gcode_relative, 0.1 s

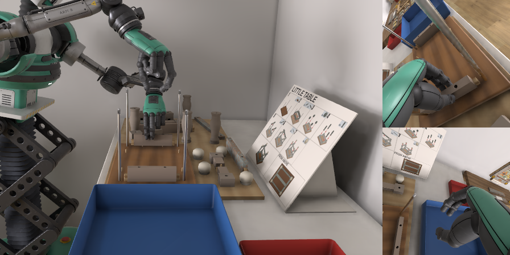R 544 -435 306, 3 0 -100, 94 -33 3, 31, tips 15 24 124, 24 70 125, 6 70 126, -10 40 66, -21 39 59. L 487 -105 79, 0 0 -100, -11 99 0, 11, tips 15 -35 126, 22 -61 127, 4 -61 128, -10 -40 66, -22 -39 60. Base. Camera 643 -1336 459, -1 96 -27, 100 2 4

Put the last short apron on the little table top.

T1 G91 G1 X0.0 Y0.0 Z0.0 A0.0 B0.0 C0.0 S30.8
T2 G91 G1 X0.1 Y0.0 Z-1.2 A0.0 B0.0 C0.0 S0.0
